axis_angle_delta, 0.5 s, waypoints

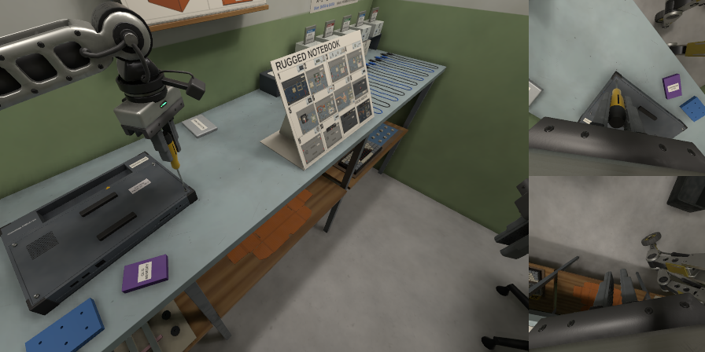R 270 -400 977, 1 0 -100, -95 31 -1, 13. L 472 180 1017, 0 0 -100, -96 29 0, 21. Base. Camera 120 -2 1306, 69 -2 -72, -3 -100 0

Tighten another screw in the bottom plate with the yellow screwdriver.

right position: 0.0 0.0 0.0
left position: -0.1 0.2 -0.1; rotation: 0.00 0.00 -1.00 62.4; gripper: 0.0
base: 0.0 0.0 0.0
